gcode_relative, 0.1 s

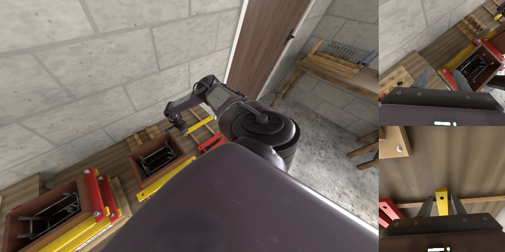R 468 -439 31, -6 -27 -96, 97 -25 1, 46. L 626 368 415, 25 -43 -87, -87 -50 0, 60. Base. Camera 105 -57 810, 38 -46 -80, -77 -64 0

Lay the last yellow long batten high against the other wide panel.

T1 G91 G1 X-0.2 Y0.1 Z-4.2
